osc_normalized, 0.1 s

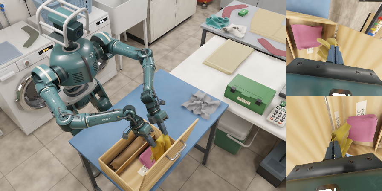R 690 -68 1018, 61 9 -79, -79 1 -61, 4. L 689 28 1016, 61 -10 -79, 79 0 61, 2. Base. Camera 1146 -596 2084, -48 50 -72, 75 66 -4

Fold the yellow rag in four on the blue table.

[0.052, 0.000, -0.059, 0.002, -0.043, -0.005, 0.90, 0.052, -0.001, -0.060, 0.003, -0.045, -0.002, 0.90, 0.000, 0.000, 0.000]
